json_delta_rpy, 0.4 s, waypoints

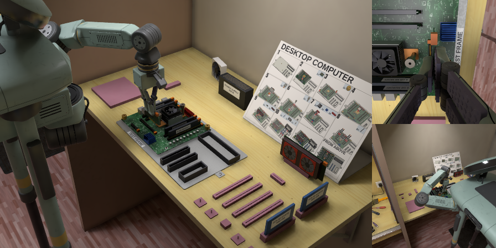R 521 16 972, 1 0 -100, -100 1 -1, 0. Base. Camera -71 -976 1761, 48 65 -60, 80 -59 0

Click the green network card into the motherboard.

{"arm": {"position": {"x": -30.3, "y": 65.1, "z": -37.9}, "rotation": {"roll": 0.2, "pitch": 0.5, "yaw": 0.0}}, "base": {"forward": 0.1, "left": 0.0, "turn_left": 0.0}}
